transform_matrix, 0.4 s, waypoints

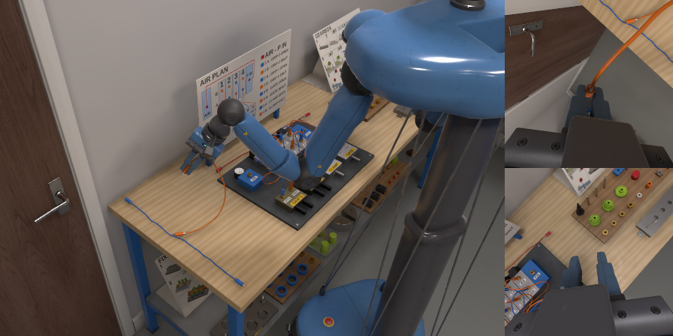R 572 -176 365, 56 -10 -82, -15 -99 2, 24. L 203 668 354, 9 57 -81, -57 -64 -52, 11. Base. Camera -840 854 1279, 70 -26 -66, -33 -94 2
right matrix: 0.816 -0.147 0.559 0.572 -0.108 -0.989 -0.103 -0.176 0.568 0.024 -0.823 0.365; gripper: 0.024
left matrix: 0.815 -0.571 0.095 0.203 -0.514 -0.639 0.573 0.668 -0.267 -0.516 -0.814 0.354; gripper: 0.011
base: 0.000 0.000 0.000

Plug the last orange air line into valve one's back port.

left matrix: 0.747 -0.533 0.398 0.325 -0.661 -0.659 0.359 0.569 0.070 -0.531 -0.844 0.308; gripper: 0.000
